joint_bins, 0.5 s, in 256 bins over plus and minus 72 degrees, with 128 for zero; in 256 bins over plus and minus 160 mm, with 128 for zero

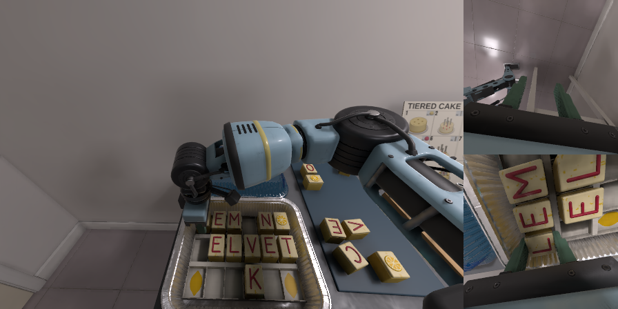R joints 128 10 -101 97 -86 80 8, 457 21 41, 1 0 -100, -98 20 -1, 43. L joints 120 85 -69 131 103 -104 -54, 354 382 159, 1 -1 -100, 98 -19 1, 50. Torso joints 340. Base. Head -10 38. Camera 221 -16 453, 77 -14 -62, -18 -98 0

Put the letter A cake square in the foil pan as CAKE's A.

129 128 128 128 129 128 128 127 128 128 128 128 128 128 128 115 129 128 128 128 128 128
